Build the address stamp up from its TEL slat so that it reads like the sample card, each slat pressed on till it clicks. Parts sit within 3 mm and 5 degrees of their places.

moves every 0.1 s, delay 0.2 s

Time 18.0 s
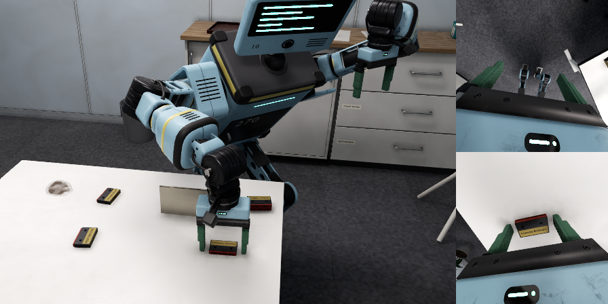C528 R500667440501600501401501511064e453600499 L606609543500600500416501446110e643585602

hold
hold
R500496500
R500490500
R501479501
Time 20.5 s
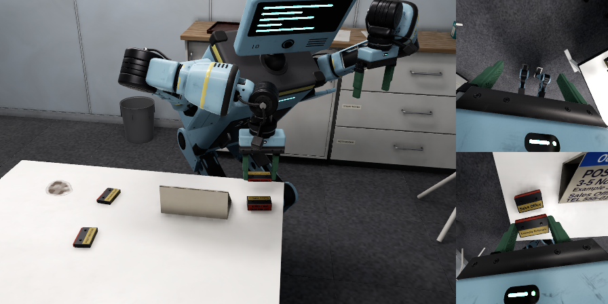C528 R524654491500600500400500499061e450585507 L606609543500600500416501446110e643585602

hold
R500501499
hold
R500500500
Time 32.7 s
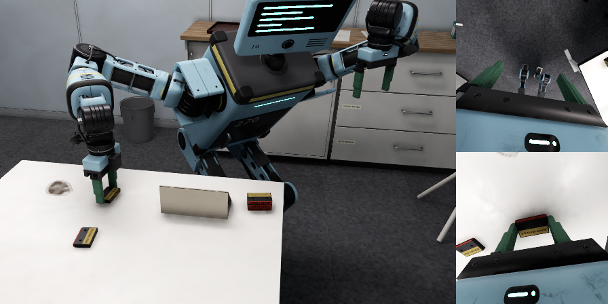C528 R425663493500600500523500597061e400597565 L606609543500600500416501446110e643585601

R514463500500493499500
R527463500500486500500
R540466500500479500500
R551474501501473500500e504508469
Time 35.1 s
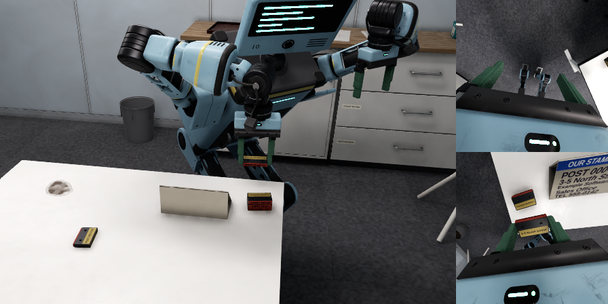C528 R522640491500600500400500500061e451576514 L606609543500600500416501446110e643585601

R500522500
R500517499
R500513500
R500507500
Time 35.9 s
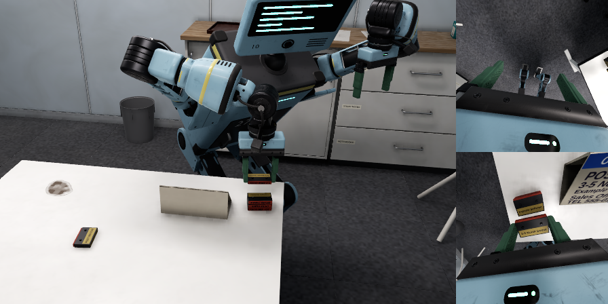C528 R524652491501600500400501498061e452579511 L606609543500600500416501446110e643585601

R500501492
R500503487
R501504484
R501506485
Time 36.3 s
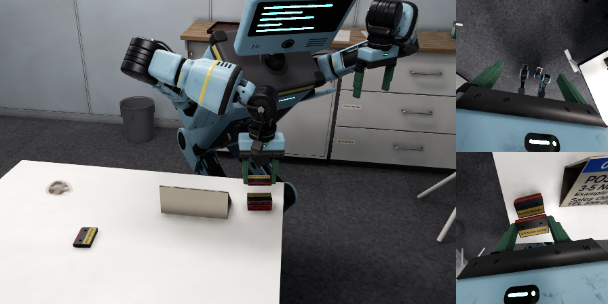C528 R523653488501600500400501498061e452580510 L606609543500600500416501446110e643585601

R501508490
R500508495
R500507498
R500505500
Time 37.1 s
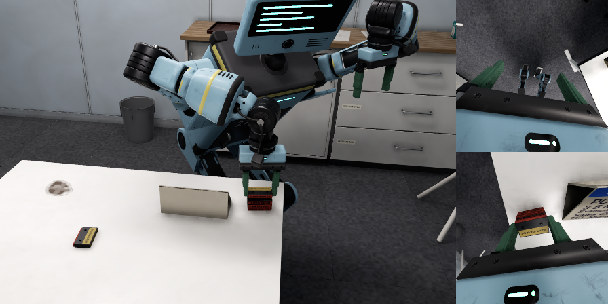C528 R524658483500600500400500498061e454582508 L606609543500600500416501446110e643585601

R500501500500499500500
R500502499
R500503499
R500505500501500499500
R500507500
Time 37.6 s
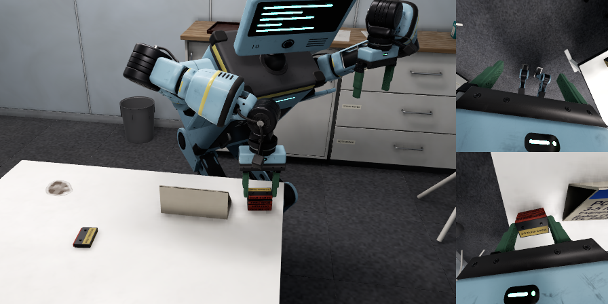C528 R524659482501600500400501497061e454582508 L606609543500600500416501446110e643585601

R500508500500500500500
R500511500
R500514500
R500515500
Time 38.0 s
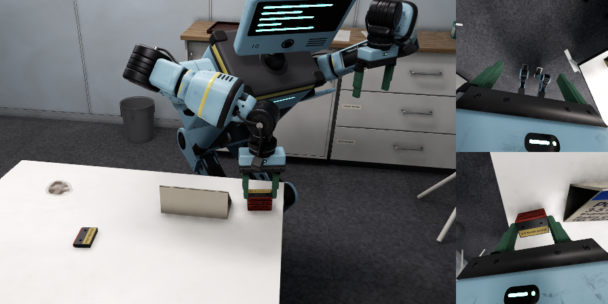C528 R524659483501600500400501497061e454583507 L606609543500600500416501446110e643585601

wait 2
R500507500
R500501500
R500497500
R500494501
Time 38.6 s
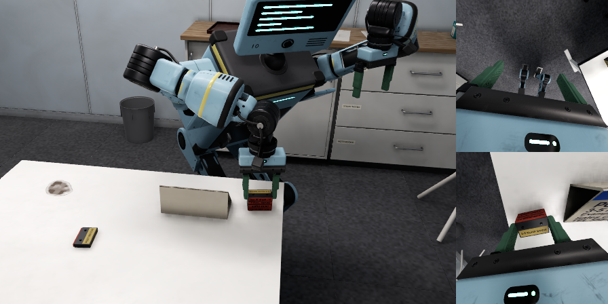C528 R524659482501600501400501497061e454583507 L606609543500600500416501446110e643585602

R500494501
hold
hold
R500502499
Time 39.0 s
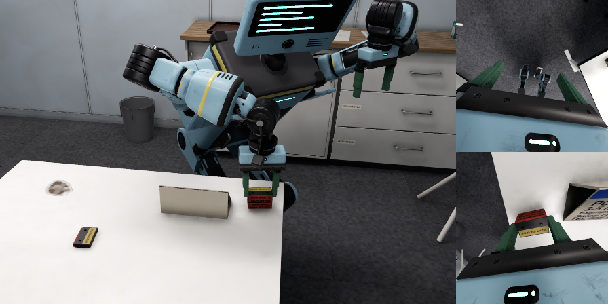C528 R524658483501600501400501497061e454583508 L606609543500600500416501446110e643585602

R500504500
R500504500
R500503500500500500521
hold
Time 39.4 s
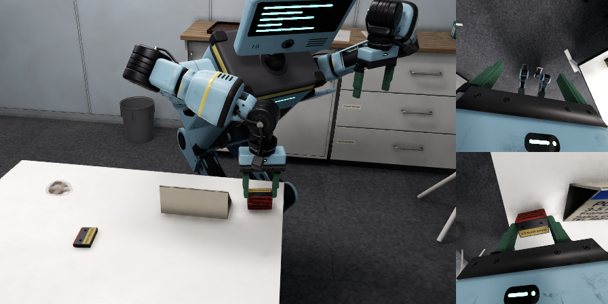C528 R524659483501600501400501497061e454583507 L606609543500600500416501446110e643585601

hold
hold
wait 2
R500496500
R500490500
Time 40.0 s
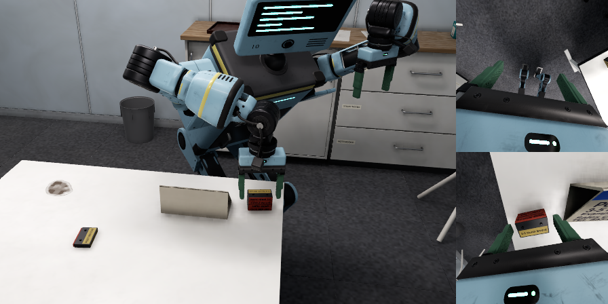C528 R524659483501600501400501497082e454583507 L606609543500600500416501446110e643585601

R500481500
R500474500
R499468500500501500500
R495468499500502500500
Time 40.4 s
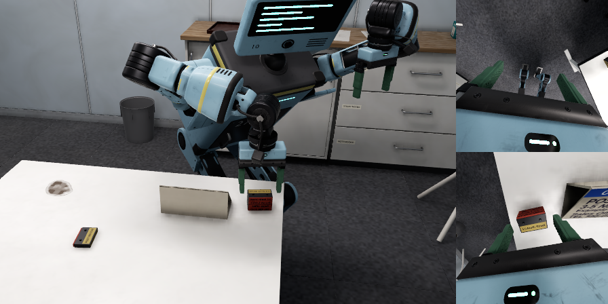C528 R524652482501600501400501497082e453581509 L606609543500600500416501446110e643585601

R486473495500506500500
R475480491500511500500e482497510
R461489485500517501500
R450495481500523501500
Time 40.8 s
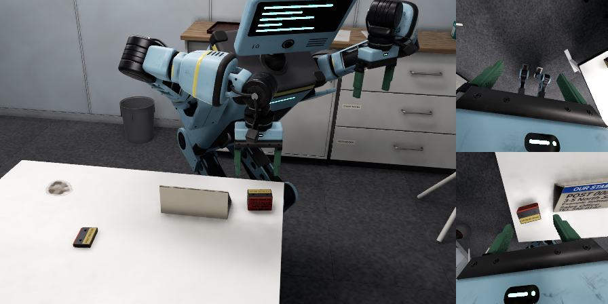C528 R515639480501600500401501510082e448578513 L606609543500600500416501446110e643585601

R443498479500526500500
R439499478500528500500
R436500477500529501500
R436501477500529501500
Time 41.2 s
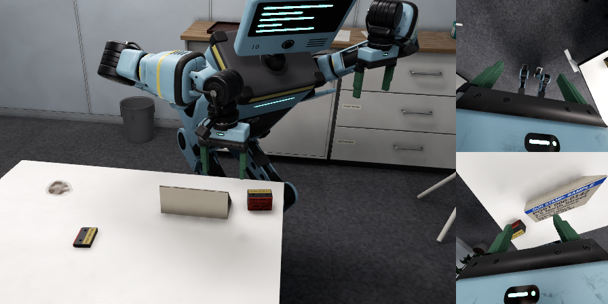C528 R494639473502600500410502543082e431585518 L606609543500600500416500446110e643585601

R436504477500529501500
R436507477500528501500
R436513477500528501500e479527508
R436520477500529501500
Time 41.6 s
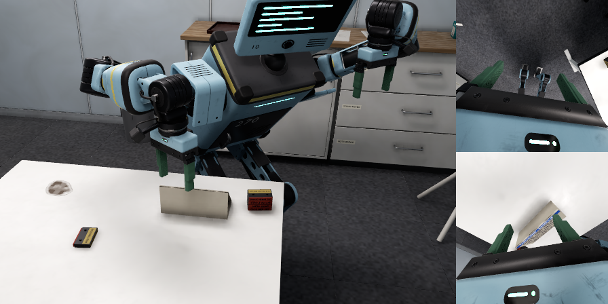C528 R466640464502600500436501577082e418598523 L606609543500600500416500446110e643585601

R435527477500529501500
R436531478501528501500
R442531480501526502500e494517503
R449527482500524502500e498498503
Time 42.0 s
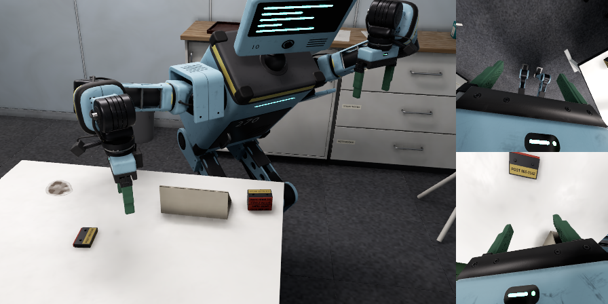C528 R439651455502600500473500596082e411613525 L606609543500600500416501446110e643585601

R461518486499518502500e500495502
R473512491499512501500
R485507494499506501500
R494503497
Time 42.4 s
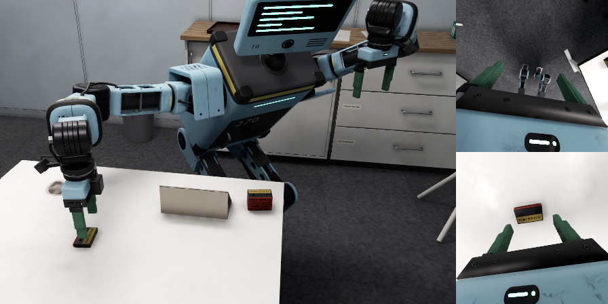C528 R421661450501600500501499600082e411613526 L606609543500600500416501446110e643585601

R499501499500501501500
hold
R500500499500500500500
hold
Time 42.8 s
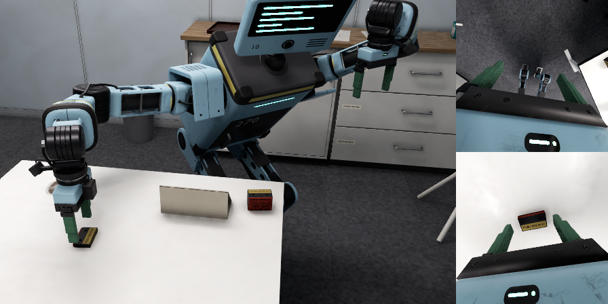C528 R420661449500600500502500600082e411613525 L606609543500600500416501446110e643585601

hold
R500502501
R501505501
R501509500
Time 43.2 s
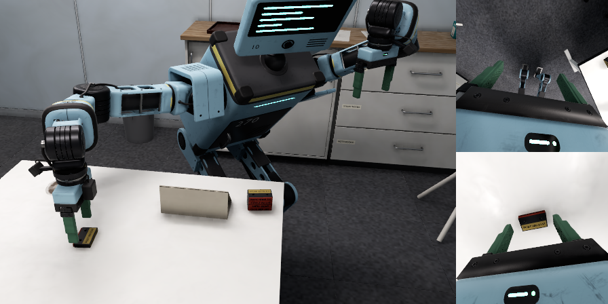C528 R420662449500600500502500600082e411613525 L606609543500600500416501446110e643585601

R501511500
R501512500
R501510500
R500507500
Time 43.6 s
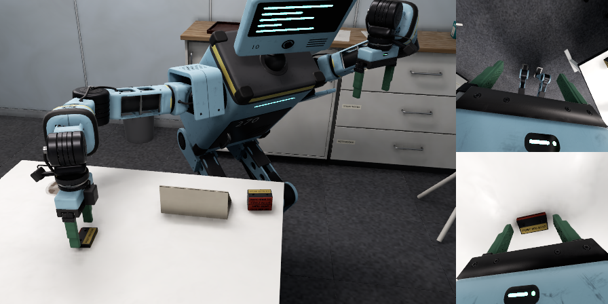C528 R421666449500600500502500600082e411616525 L606609543500600500416501446110e643585601

R500504500
hold
hold
R500500500500500500464
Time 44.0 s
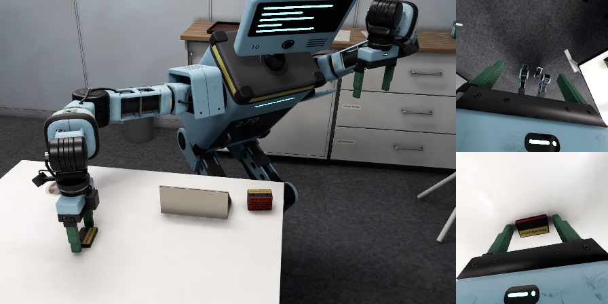C528 R421668449500600500502500600082e410617526 L606609543500600500416501446110e643585601

hold
hold
hold
hold
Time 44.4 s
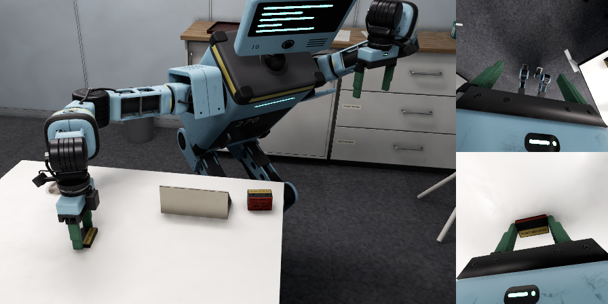C528 R421668449500600500502500600061e410617526 L606609543500600500416501446110e643585601

hold
R500495500
R500489501
R504480502499498500500e501482502
R511471504500495500500e503475504
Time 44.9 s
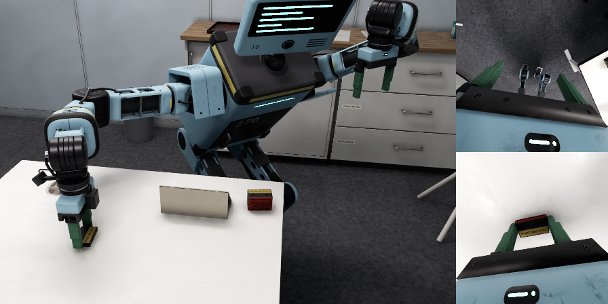C528 R421666449500600500502500600061e411616526 L606609543500600500416501446110e643585601

R522464510500490500500e503476503
R534463515500485500500
R545462520500480500500
R553466523500476500500
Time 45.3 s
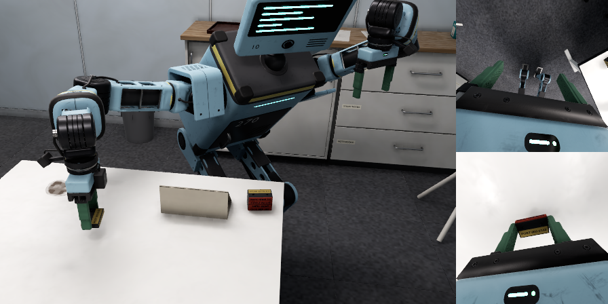C528 R430651453500600500488500599061e411606527 L606609543500600501416501446110e643585601

R557474525501473500500
R559483526501473499500
R559491526501473499500
R559497526500473499500
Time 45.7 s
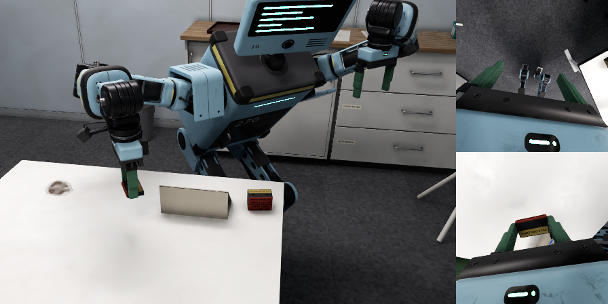C528 R454639463500600500452500588061e415597527 L606609543500600500416501446110e643585601

R561500526500472499500
R560501526500472499500
R560501526501473499500
R560501527501473499500
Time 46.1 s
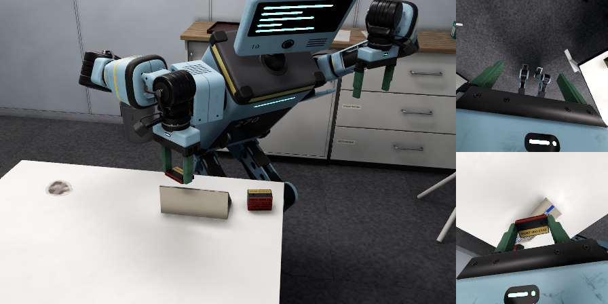C528 R480638473500600499421500561061e423589524 L606609543500600500416501446110e643585601

R560501527500473499500
R560500526500473499500
R556500524500475499500
R549501521501478499500
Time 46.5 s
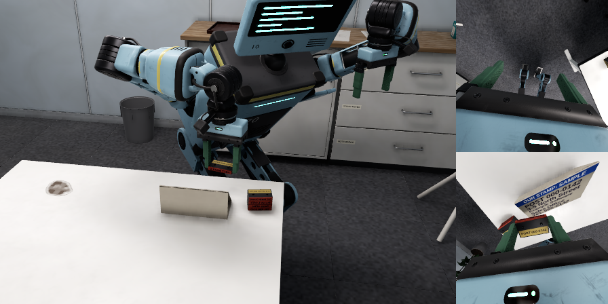C528 R509638485499600500402499520061e438578519 L606609543500600500416501446110e643585601

R536504516501484499500
R524506510500489499500
R512511505500494499500
R506516502
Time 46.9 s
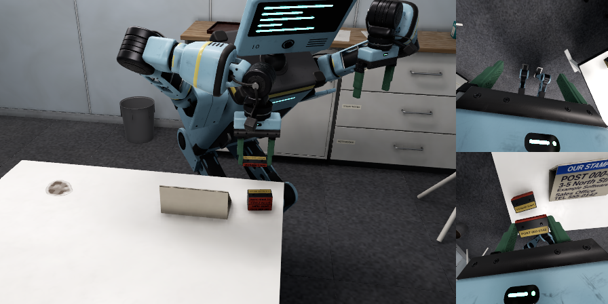C528 R522640491500600500400500499061e450574515 L606609543500600500416501446110e643585601

R502519500
R501518499
R500515499
R500510500
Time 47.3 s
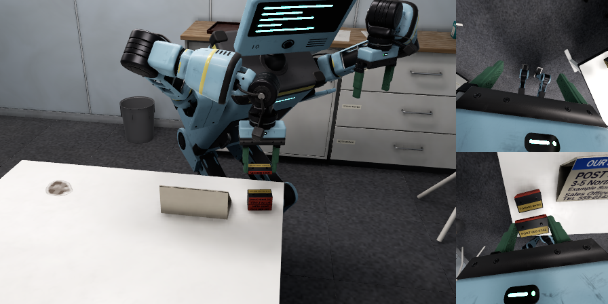C528 R523648491500600500400500498061e452576513 L606609543500600500416501446110e643585601

R500506500
hold
hold
hold
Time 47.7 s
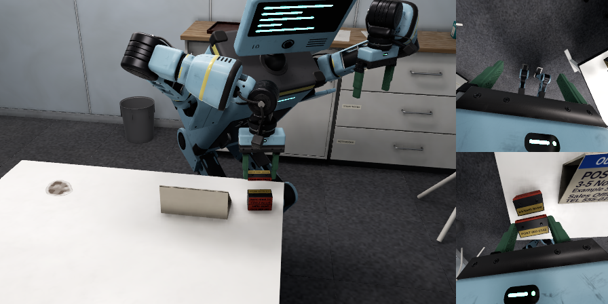C528 R523650491500600500400500498061e452577512 L606609543500600500416501446110e643585601

R500500496
R500501491500499500500
R500503486
R501504484
R501506485
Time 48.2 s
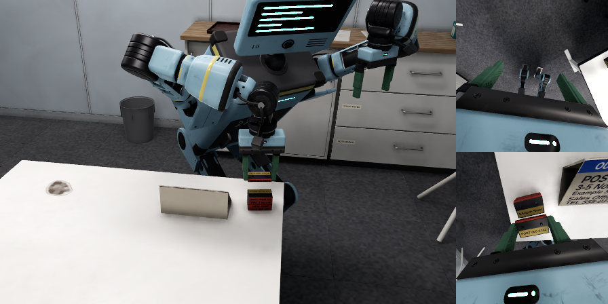C528 R523650488500600500400500497061e453578511 L606609543500600500416501446110e643585601

R501508489500500500500
R501508495
R500507498
R500504500
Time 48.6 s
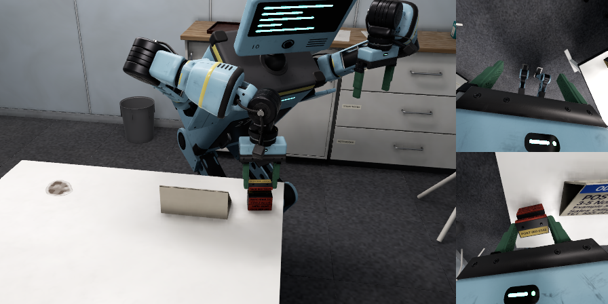C528 R524654483500600501400500497061e454580509 L606609543500600500416501446110e643585601

R500502500
R500501500
hold
hold
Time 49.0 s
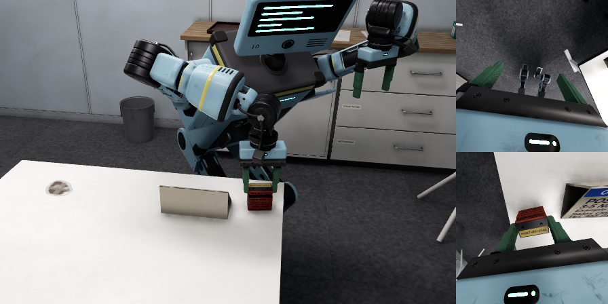C528 R524655483500600500400500497061e454580509 L606609543500600500416501446110e643585601

hold
R501501500
R501502500501500500500
R500503500
R500505500
R500507500
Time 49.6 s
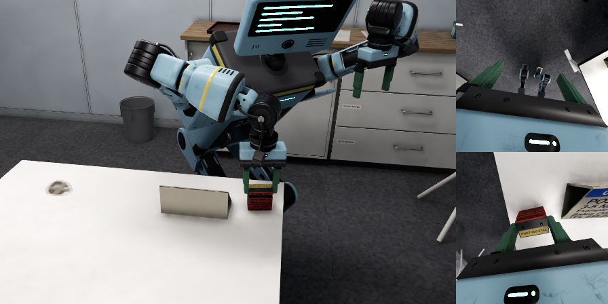C528 R524656483500600501400500497061e455581508 L606609543500600500416501446110e643585601

R500508500
R500512500
R500515500
hold
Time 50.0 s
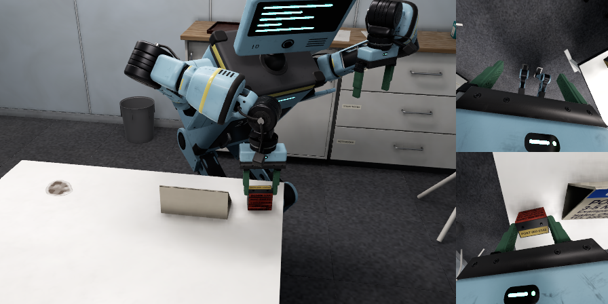C528 R524657483500600501400500497061e455581508 L606609543500600500416501446110e643585601

hold
hold
R500508500
R500501500
R500497500
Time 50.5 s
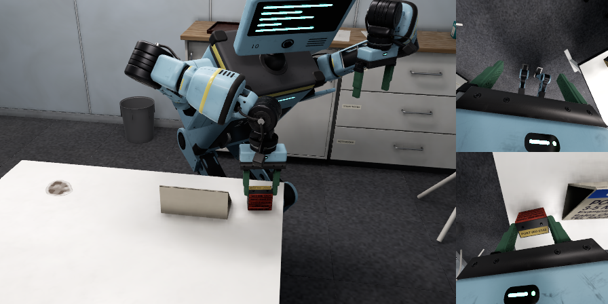C528 R524657483500600501400500497061e455581508 L606609543500600500416501446110e643585601

R500494500
R500494500
hold
hold
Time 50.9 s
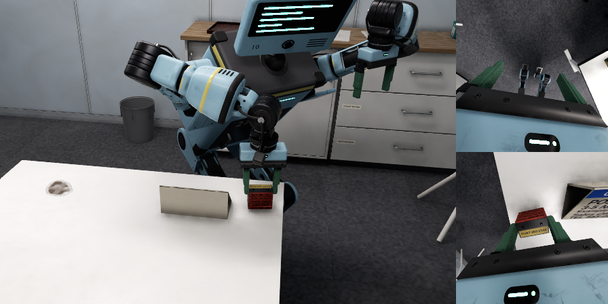C528 R524655483500600501400500497061e455581509 L606609543500600500416501446110e643585601

R500502500
R500504500
R500504500
R500503500500500500521
hold
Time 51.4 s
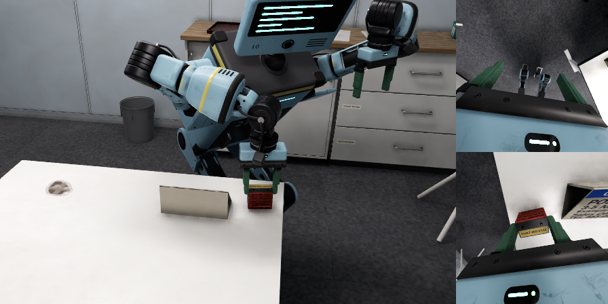C528 R524656483500600501400500497061e455581508 L606609543500600500416501446110e643585601

hold
hold
hold
hold
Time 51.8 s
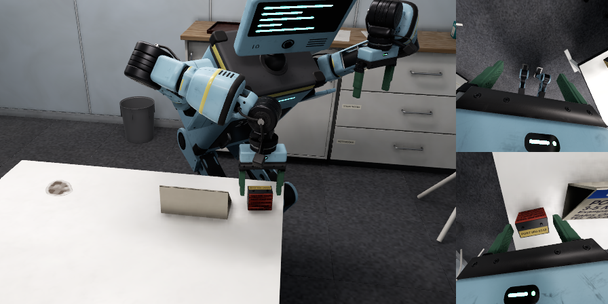C528 R524657483500600501400500497082e455581508 L606609543500600500416501446110e643585601

R500495500
R500489500
R499479500
R498471501e498489509
R496465501
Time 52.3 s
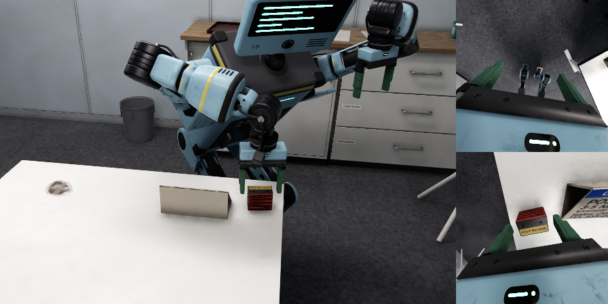C528 R524653482500600501400500497082e454580509 L606609543500600500416501446110e643585601

R493463500
R491462500
R491464500
R492472500
